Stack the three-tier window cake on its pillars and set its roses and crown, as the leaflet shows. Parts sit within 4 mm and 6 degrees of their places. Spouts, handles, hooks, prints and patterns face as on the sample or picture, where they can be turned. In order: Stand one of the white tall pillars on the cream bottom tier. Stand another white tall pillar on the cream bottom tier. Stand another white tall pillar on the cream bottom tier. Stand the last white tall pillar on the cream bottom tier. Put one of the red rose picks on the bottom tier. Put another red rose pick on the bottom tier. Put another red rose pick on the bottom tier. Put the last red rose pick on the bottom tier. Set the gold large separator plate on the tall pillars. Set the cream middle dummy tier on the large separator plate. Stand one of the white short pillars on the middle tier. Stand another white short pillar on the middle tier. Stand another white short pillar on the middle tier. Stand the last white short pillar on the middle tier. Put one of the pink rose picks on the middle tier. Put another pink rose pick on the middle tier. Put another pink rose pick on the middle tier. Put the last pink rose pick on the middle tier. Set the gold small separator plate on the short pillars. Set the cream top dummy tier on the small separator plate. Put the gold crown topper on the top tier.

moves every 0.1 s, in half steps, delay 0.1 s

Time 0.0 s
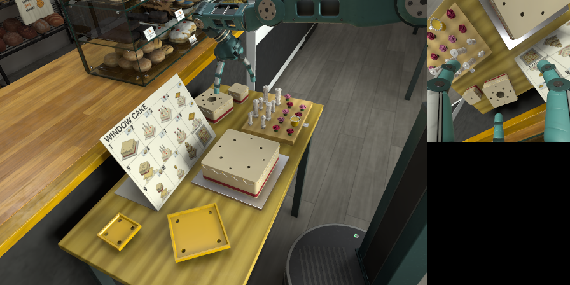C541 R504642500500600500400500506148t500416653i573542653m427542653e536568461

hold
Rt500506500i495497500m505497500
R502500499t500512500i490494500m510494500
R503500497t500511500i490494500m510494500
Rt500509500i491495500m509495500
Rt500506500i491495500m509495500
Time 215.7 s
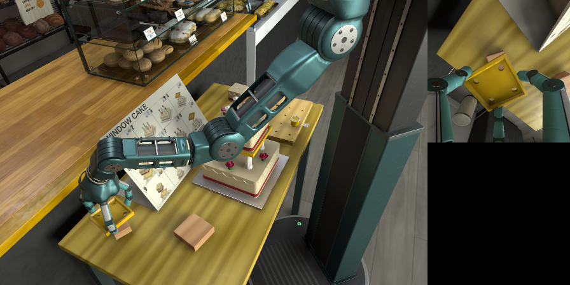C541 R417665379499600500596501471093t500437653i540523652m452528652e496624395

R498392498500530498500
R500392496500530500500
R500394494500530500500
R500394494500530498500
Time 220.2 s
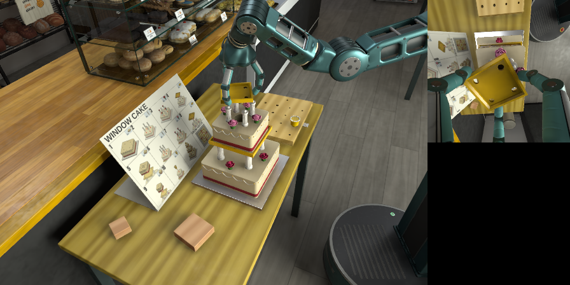C541 R509620442500600500547500412093t500437653i540523652m452528653e575594431

Ri486493497m519487497
R502500499500504500500m519487497
R501500497500510500500m519487497
R503502495500518500500m519487497
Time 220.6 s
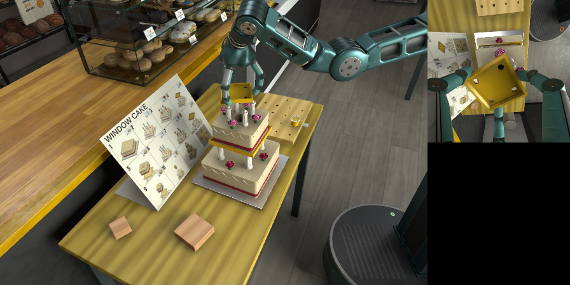C541 R509620442500600500544500410093t500437653i540523652m452528653e575594430

R504506494500526500500m519487497
R506508494500534500500m519487497
R506508492502536499500m519487497
R506506492502534499500m519487497
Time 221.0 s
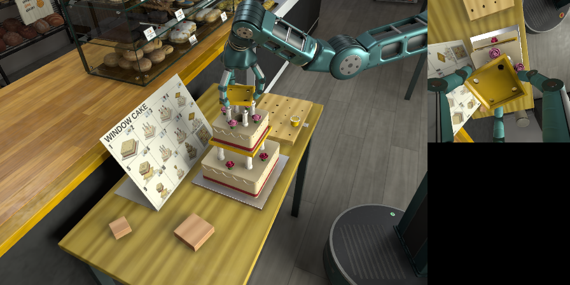C541 R510621441500600500523500403093t500437653i540523652m452528653e574591429

R504506492500532500500m519487497
R504506494500528500500m519487497
R503504497500520500500m519487497
R502500499500510500500m519487497
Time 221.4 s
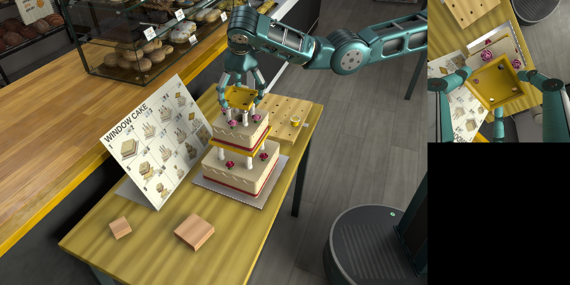C541 R511623439500600500503500400093t500437653i540523652m452528653e573587428

Rm519487497
Rm519487497
R500500500500500500500m519486497
Rm519486497
Rm519486497
Rm519486497
Rm519486497
Ri486493498m519486497
R500502500i486493498m519486497
R501510502498500501500m519486497
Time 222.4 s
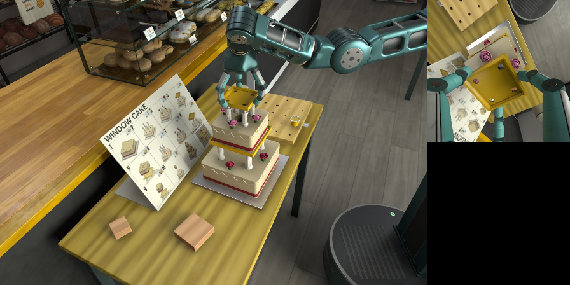C541 R511623439500600500502500400093t500437653i540523652m452528653e573587428

R501516502i486493497m519486497
R501518502i486493497m519486497
R500516500i486493497m519486497
R500512500i486493497m519486497
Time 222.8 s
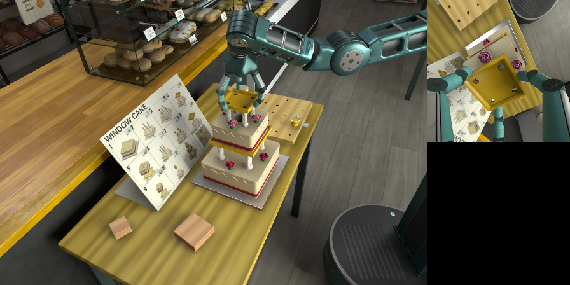C541 R511626440500600500502500400093t500437653i540523653m452528653e574589428

R500508500i486493497m519486497
Ri486493497m519486497
Ri486493497m519486497
Rm519486497
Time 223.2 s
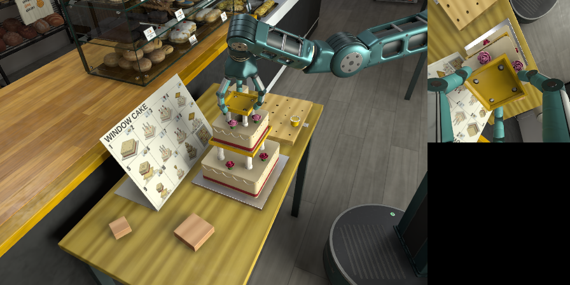C541 R511627440500600500502500400093t500437653i540523652m452528653e574590428

Rm519486497
Rm519486497
Ri487493498m519486497
Rm519486497
Rm519486497
Rt500509500i492496499m511492499
Rt500501500i499500500m501499500
Rt500499500i501500500m499500500
Rt500499500i501501500m499501500
Rt500498500i502501500m499501500
Rt500498500i502501500m498501500
Rt500493500i510506500m493504500
Rt500491500i517510500m490506500
Rt500495500m492505500
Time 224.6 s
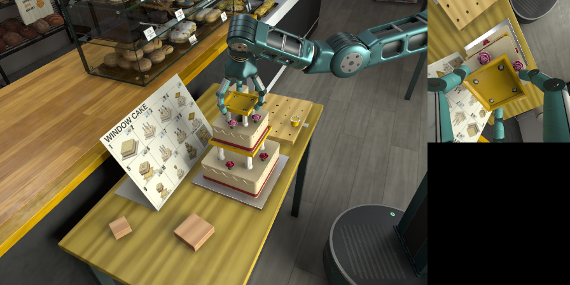C541 R511627440500600500502500400107t500431652i547527653m446531653e574590428

Rt500501500
Rt500504500
hold
hold
hold
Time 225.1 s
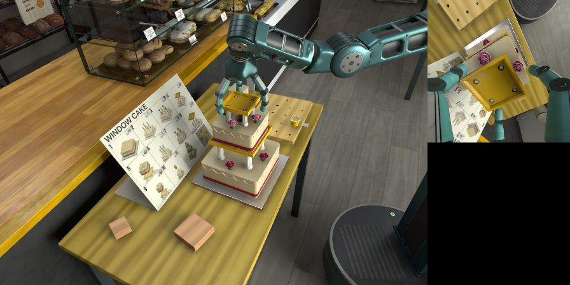C541 R511627440500600500502500400121t500431652i559534653m440535653e574590428

R500492500
R500474500
R501456497500494500500t500505500i496498500m504498500
R501442496500478500500i492495500m509495500
R502434493500466500500i496498500
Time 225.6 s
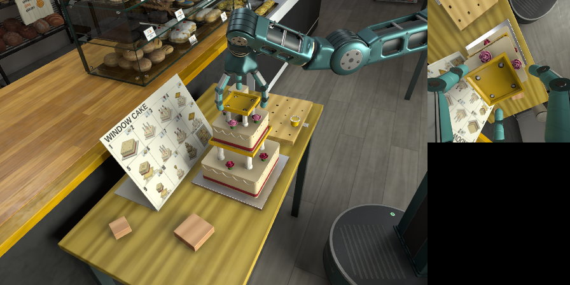C541 R511621439500600499505499400117t500433652i558533653m442534653e573587428

R502432487500462500500t500502500i496498500m504498500
R503438478500460500500i497498500m502499500
R504444467500460500500t500502500
R504454454500460500500t500504500i498499500
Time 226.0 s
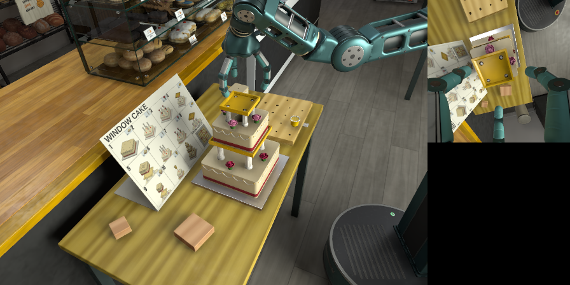C541 R511608436500600499533500406106t500436652i552530653m448530653e573584426

R505464444500462500500t500501500i499499500m501499500
R507478437500462500500t500506500i492495500m508495500
R508490434500462500500t500501500i499500500m501500500
R508502434500462500500t500506500i494497500m506496500
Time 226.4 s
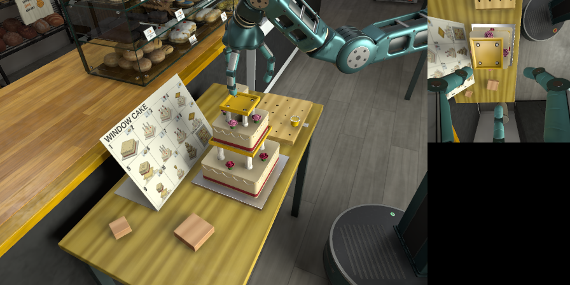C541 R513601424500600500558500418097t500441652i548528653m452528653e574584419

R508510434500462500500t500499500i504502500m496502500
R508516434500460500500
R506518435500460500500t500498500
R507522437500462500500
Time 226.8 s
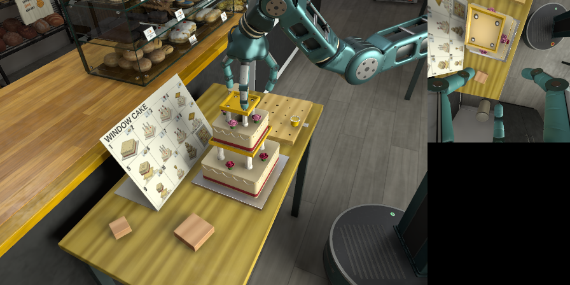C541 R515604409500600500581500441100t500441652i550529653m450529653e577589412

R507522437498462501500
R507524437498462501500
R507522437500462500500
R509522436500462500500
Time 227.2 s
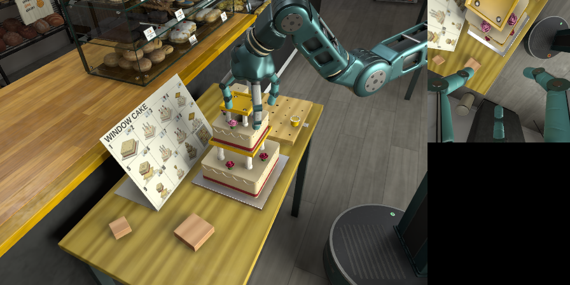C541 R516608397500600500593500462101t500441652i551529653m449529653e580593407

R507522437500462500500
R507522437500462500500
R506522441500462500500
R506520448498468501500
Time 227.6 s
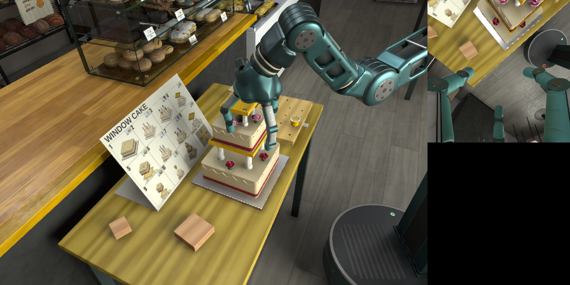C541 R517613384500600501599500489101t500441652i551529653m449529653e583596402

R505514463498478501500
R501506479500486500500
hold
R500498500
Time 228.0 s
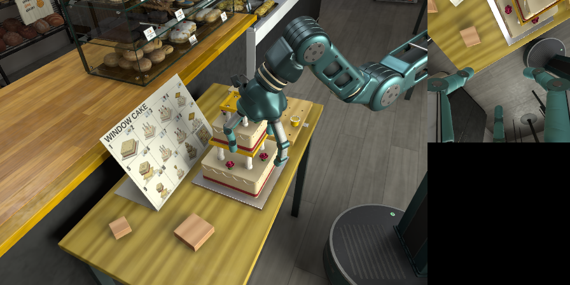C541 R518615377500600501600500505101t500441652i551529653m449529653e584596400

R501500502
hold
B500500498
B502500492
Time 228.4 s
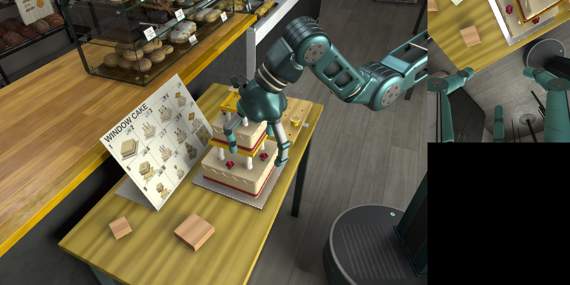C541 R518615377500600500600500504101t500441652i551529653m449529653e584596401

B504500482
B507500472
B509500462
R498500505 B512500453
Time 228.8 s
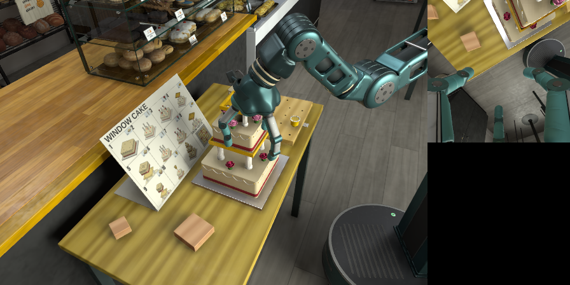C541 R512615388500600500600500497101t500441652i551529653m449529653e579596408

B513499445
B515499438
R499500503 B516499432
B518499426
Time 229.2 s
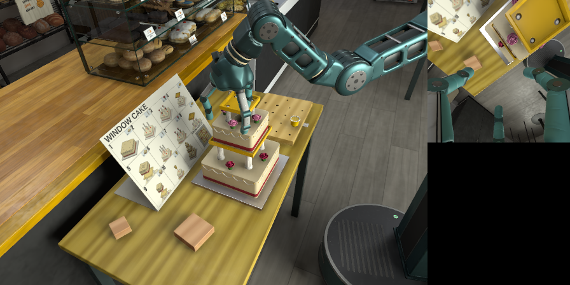C541 R501615415500600500598500482101t500441652i551529653m449529653e569596426

R499500503 B519499421
R500500503498502501500 B520498418
B521498416
B521498416
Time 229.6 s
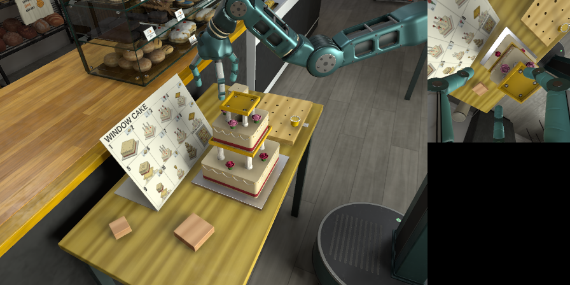C541 R493615457500600500591500459101t500441652i551529653m449529653e562597453

B520498418
B519498418
B519498421
B518499427
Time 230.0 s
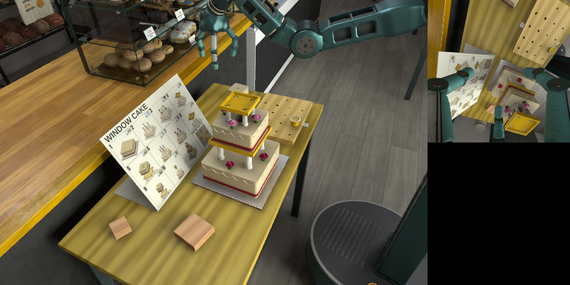C541 R497615507500600500577500436101t500441652i551529653m449529653e562597481

B517499432
B515499437
B514499444
B512499452
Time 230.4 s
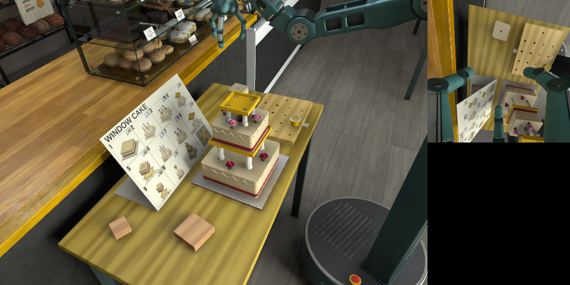C541 R507615540500600500564500423101t500441652i551529653m449529653e566597503

R499498497 B509499461
R499500497 B507499470
R499498496 B505499481
B502499490
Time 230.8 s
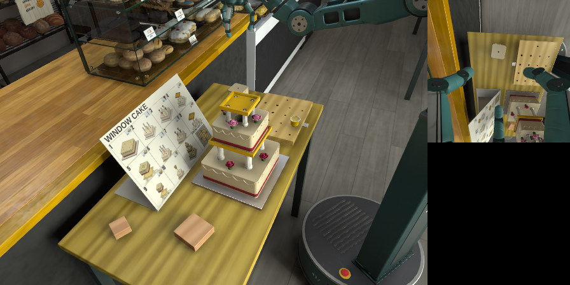C541 R514615556500600500556500417101t500441652i551529653m449529653e569597513

R497500495500498500500
R499500496
hold
hold
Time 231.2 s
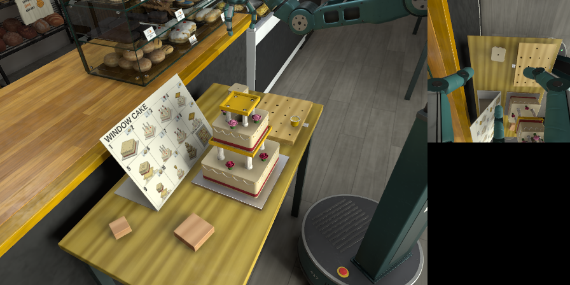C541 R514615556500600500557500418101t500441652i551529653m449529653e569597513

hold
R500514502 B500500500
R500530500500498500500
R502556500500496500500
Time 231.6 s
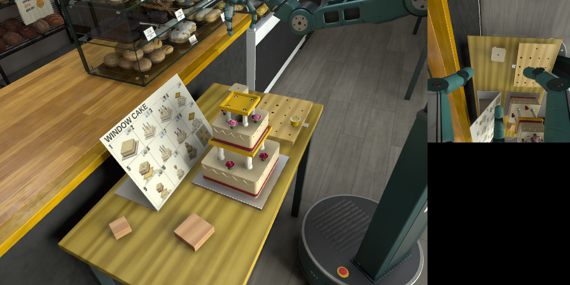C541 R514617556500600500557500418101t500441652i551529653m449529653e570599513

R503578503500496500500
R502598507500496500500
R502604507500494500500
R503606505500494500500
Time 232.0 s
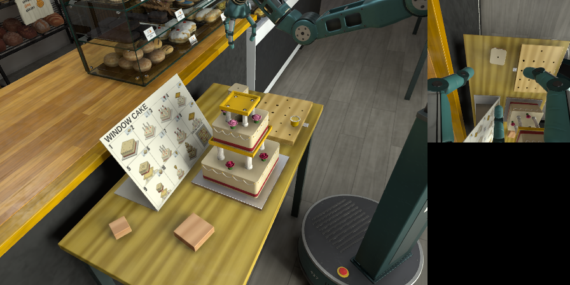C541 R514634557500600500559500420101t500441652i551529653m449529653e574609511

R503606503500494500500
R503606505500494500500
R503606505502494500500
R503602505502496500500
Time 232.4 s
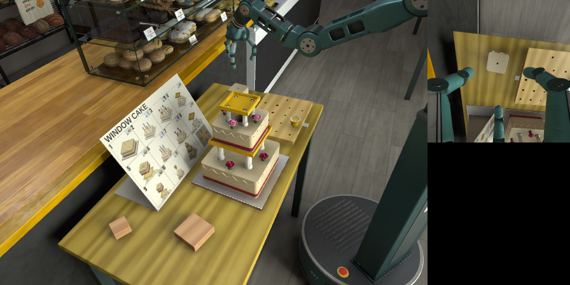C541 R515656558500600499563499422101t500441652i551529653m449529653e579618509

R503598505500496500500
R503582505500496502500
R501564502500496502500
R501542502
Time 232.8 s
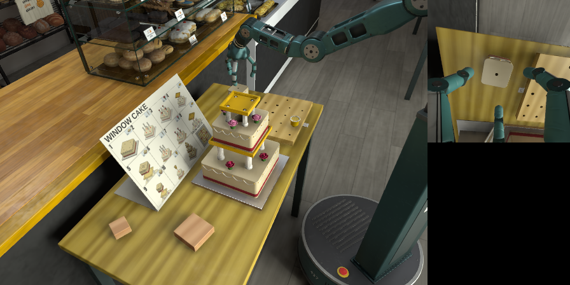C541 R516675559500600499565499424101t500441652i551529653m449529653e582621508

R501526502502498500500
hold
R500504500
hold
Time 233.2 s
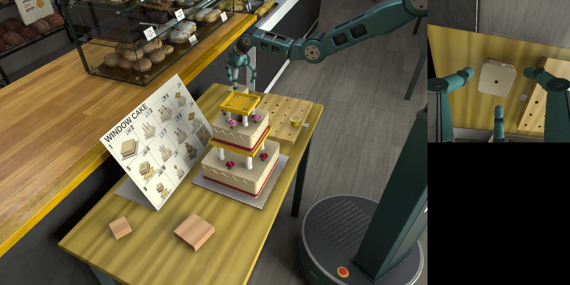C541 R516680559500600500566500425101t500441652i551529653m449529653e582621508

hold
hold
R500490500
R498486500
R498504500
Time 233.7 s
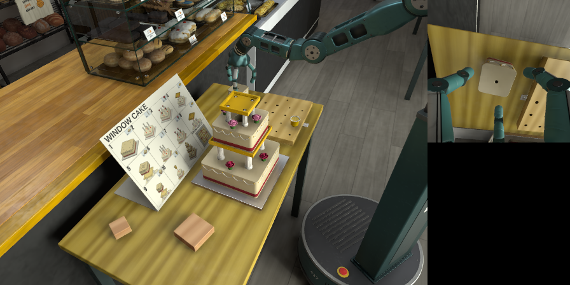C541 R515679559500600500566500425101t500441652i551529653m449529653e582621508

R500530500
R500544500
R500542502
R500534500
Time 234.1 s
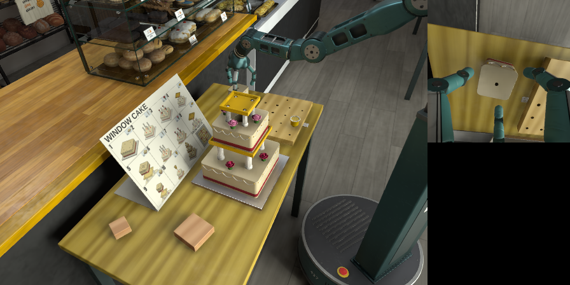C541 R515686559500600500566500425101t500441652i551529653m449529653e581620509

R500524500
R500512500
hold
hold
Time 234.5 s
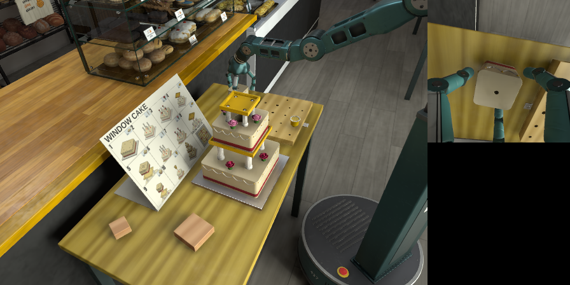C541 R515689559500600500566500425101t500441652i551529653m449529653e580619509

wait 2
Rt500506500i496498500m504498500
hold
Ri496498500m504498500
Rt500503500i496498500m504498500
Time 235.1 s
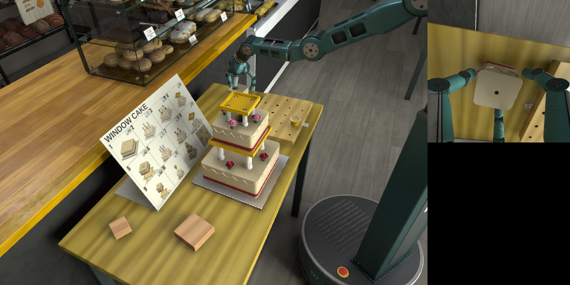C541 R515689559500600500566500425092t500446653i547527653m453527653e581619509

Rt500504500i496498500m504498500
Rt500504500i496498500m504498500
Rt500505500i496498500m504498500
Rt500505500i496498500m504498500
Rt500505500i496498500m504498500
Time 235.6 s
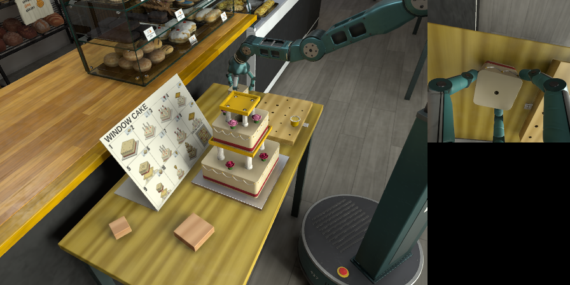C541 R515689559500600500566500425082t500452653i543525653m457525653e581619509

Rt500502500
Rt500507499i490494499m509495499
Rt500512498i484491497m516491497
Rt500514497i481489496m518490496
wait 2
R500496500
R500486500e500486500
R500470500e500468500
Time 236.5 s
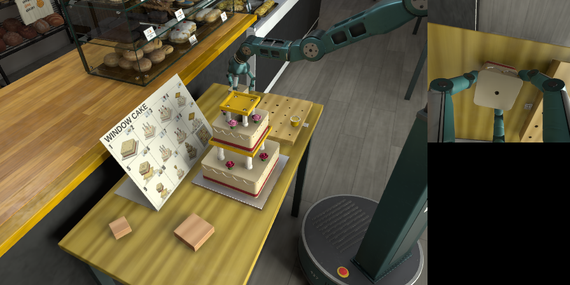C541 R515689559500600500566500425079t500453652i542524653m459524652e581619509

R500456500e500456500
R502446500e502458499
R502444500e502460499
R500450500e500458500
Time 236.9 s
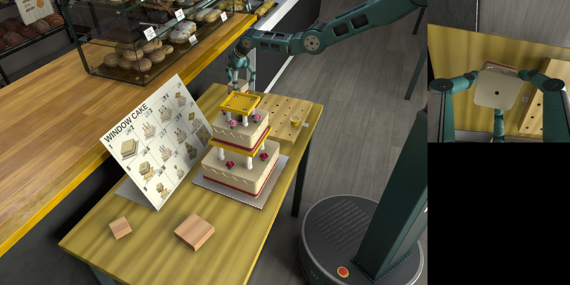C541 R515679559500600500566500425079t500453652i542524653m459524652e581610509

R500458500e500456500
R500458500e500456500
R500454500e500456500
R500456500e500456500
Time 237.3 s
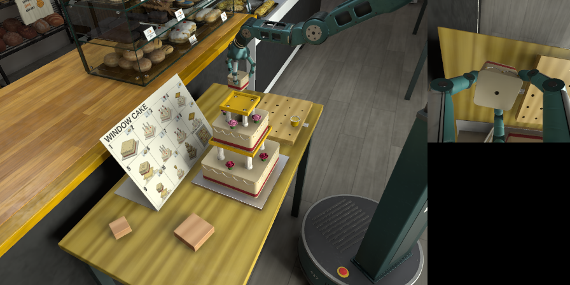C541 R515670559500600500566500425079t500453652i542524653m459524652e581601509

R500458500e500456500
R500460500e500456500
R500468500e498454501
R500480500e498464501
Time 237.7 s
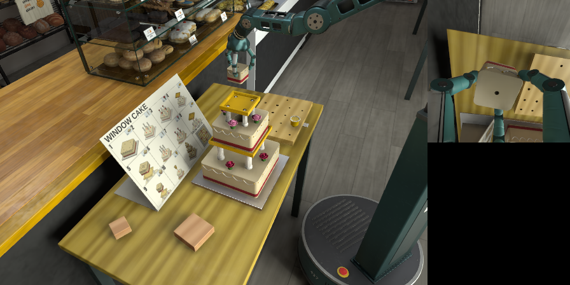C541 R515661559500600500566500425079t500453652i542524653m459524652e581591509

hold
hold
R500500500
hold
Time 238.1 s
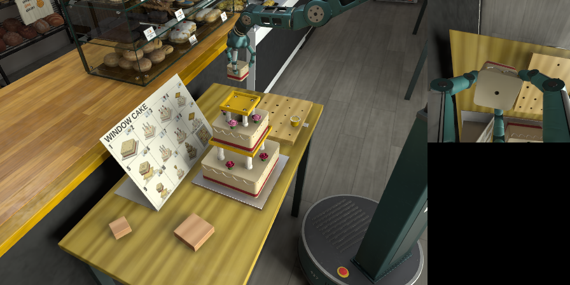C541 R515660559500600500566500425079t500453652i542524653m459524652e580589509

hold
R501486490
R500472477
R500456452
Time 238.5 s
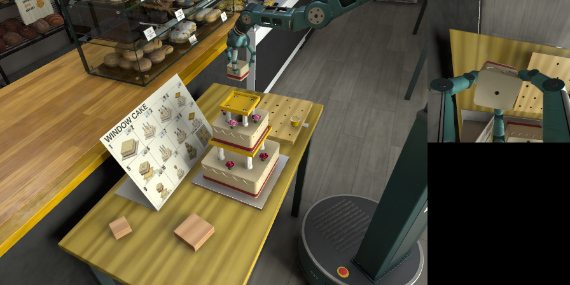C541 R515657557500600500566500425079t500453652i542524653m459524652e582592507

R500446428500498500500
R496442408
R496444400
R495446398499498498500
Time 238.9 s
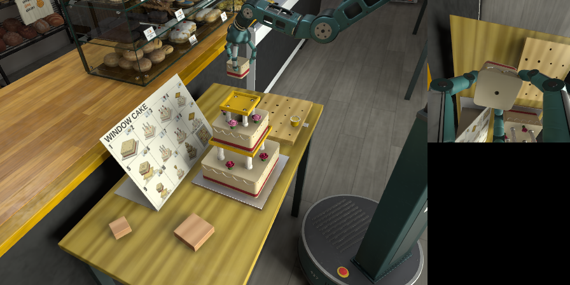C541 R515644537499600501567501426079t500453652i542524653m459524652e585601497

R497448398
R497448398498498500500m517491496
R495448396498498500500m518491496
R496450394m517492497
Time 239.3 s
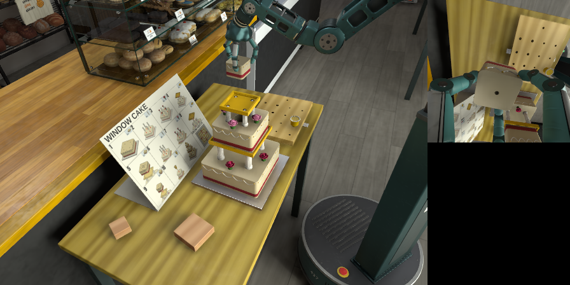C541 R514635519500600500568500427079t500453652i542524653m459524652e584604487

R496450394500498498500m517492497
R496450394m517492497
R495450396498498500500m518492497
R496452394498496500500m518492497
